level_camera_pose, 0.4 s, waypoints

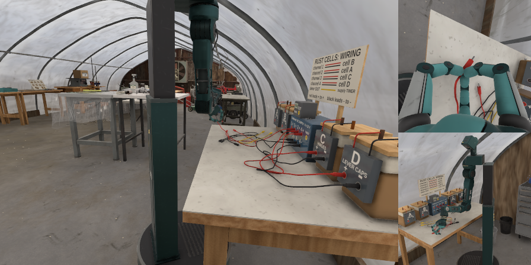R 157 278 1405, 48 79 39, 85 -31 -43, 3, tips 0 -12 136, 6 4 133, -9 5 136. Base. Camera 327, 1 25 97, 100 -2 0
R539570601548579539585469457003t500500500i500500500m500500500 B500500500

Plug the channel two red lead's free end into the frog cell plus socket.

R544567601549579538584469455000t500506497i497498499m507496496
